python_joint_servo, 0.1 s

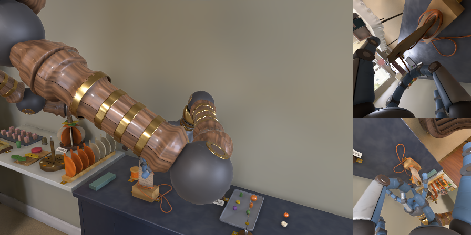R joints 84 63 -101 114 83 -70 -63, 572 -299 240, 13 51 -85, -7 86 50, 20, tips 0 -20 163, 146 0 157, 0 20 163, -144 0 160. L joints 12 44 -69 65 89 -62 -60, 656 -229 149, -19 -76 -62, -5 64 -76, 0, tips 0 7 164, 116 0 177, 0 -8 165, -115 0 177. Torso joints 521. Base. Camera -229 -818 746, 80 49 -35, 53 -85 3
right.servo_j([1.465, 1.100, -1.756, 1.996, 1.457, -1.214, -1.108])
right.gripper.move(0.020)
right.move_thumb(0.000, -0.020, 0.163)
right.move_index(0.146, 0.000, 0.157)
right.move_middle(0.000, 0.020, 0.163)
right.move_ring(-0.144, 0.000, 0.160)
left.servo_j([0.201, 0.772, -1.203, 1.141, 1.547, -1.082, -1.041])
left.gripper.move(0.000)
left.move_thumb(0.000, 0.007, 0.164)
left.move_index(0.116, 0.000, 0.177)
left.move_middle(0.000, -0.008, 0.165)
left.move_ring(-0.115, 0.000, 0.177)
torso.move(0.521)
base.move(0.000, 0.000, 0.000)

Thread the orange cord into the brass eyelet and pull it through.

right.move_ring(-0.147, 0.000, 0.156)
left.servo_j([0.203, 0.772, -1.203, 1.145, 1.546, -1.084, -1.039])
left.move_thumb(0.000, 0.015, 0.162)
left.move_index(0.131, 0.000, 0.169)
left.move_middle(0.000, -0.015, 0.162)
left.move_ring(-0.133, 0.000, 0.168)
